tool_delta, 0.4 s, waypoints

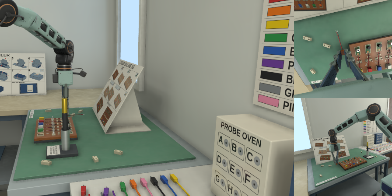R -360 320 1247, 0 100 0, 38 0 -93, 13. Base. Camera 374, 1 20 98, 100 -3 0

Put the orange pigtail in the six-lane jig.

R463582466500500501494
